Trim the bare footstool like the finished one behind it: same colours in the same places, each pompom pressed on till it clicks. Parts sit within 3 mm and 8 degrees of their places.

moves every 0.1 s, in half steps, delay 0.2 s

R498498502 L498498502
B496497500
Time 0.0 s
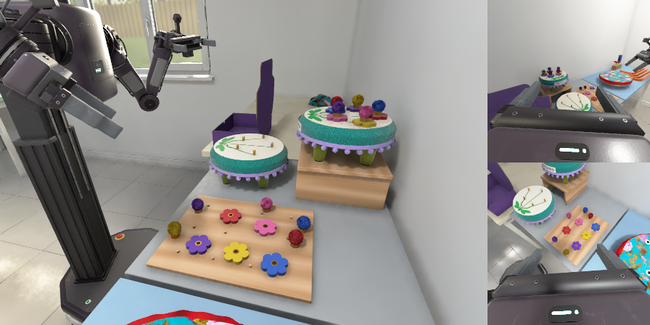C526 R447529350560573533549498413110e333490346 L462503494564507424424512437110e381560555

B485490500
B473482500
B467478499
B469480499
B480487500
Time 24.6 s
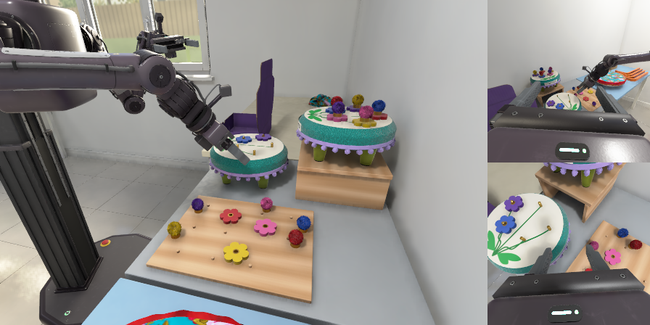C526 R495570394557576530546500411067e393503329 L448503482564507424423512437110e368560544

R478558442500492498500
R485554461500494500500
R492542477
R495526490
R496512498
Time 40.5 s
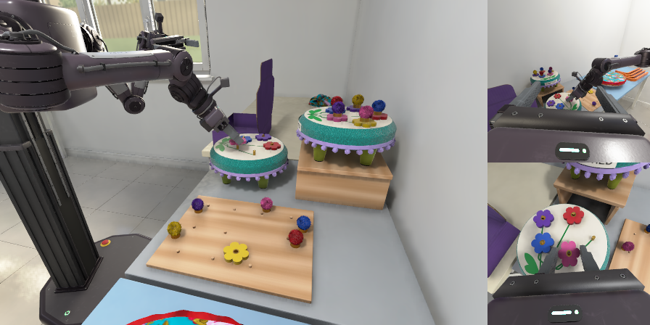C526 R495568430563576518525501403043e418508349 L448503483564507424423512437110e367560544

R498510500
R498510500
R498510498
R498514498498500500500
R500518498
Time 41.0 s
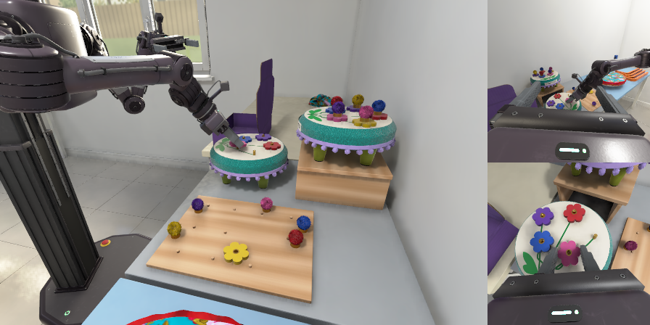C526 R495570430563575518526501403045e418509349 L448502483564507424423512437110e367560544

R500520498
R500500498500500502500
hold
hold
hold
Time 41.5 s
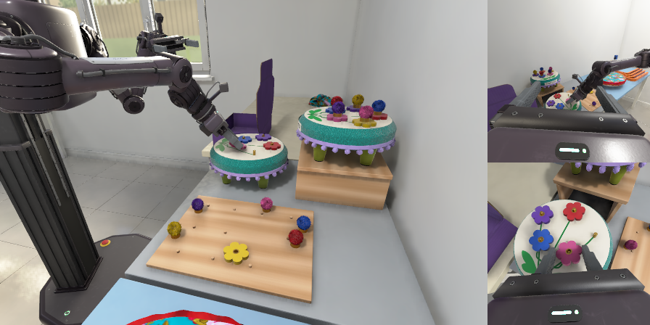C526 R495570430563576518526501403052e418510349 L449503483564507424423512437110e367560544

hold
hold
R502490500
R502486500
R502488500
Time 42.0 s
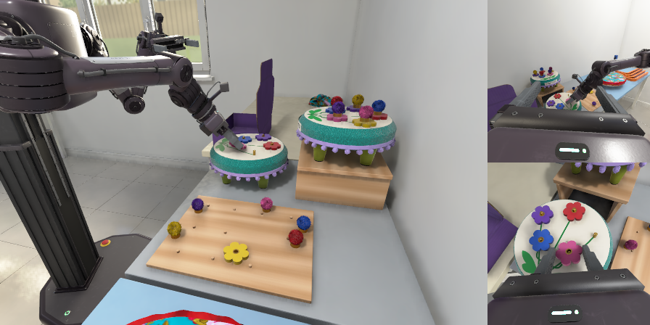C526 R495570430563576518526501403053e418509349 L448503483564507424423512437110e367560544

hold
hold
R496498500
R496498500500502500500
R498494500500512500500
R498492500500522500500
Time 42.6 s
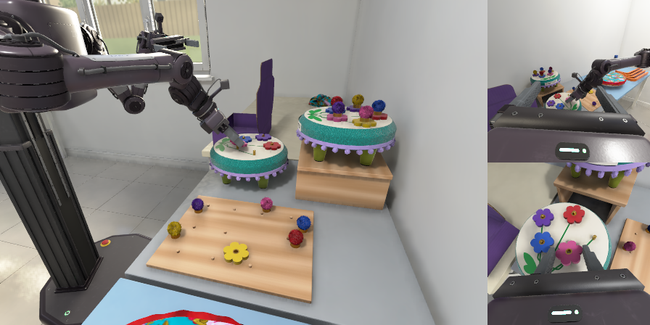C526 R495569430563575518526501403053e418509349 L448503483564507424423512437110e367560544

R496498500498522500500
R496504500498516500500
R498508498
R498508498
R498510500
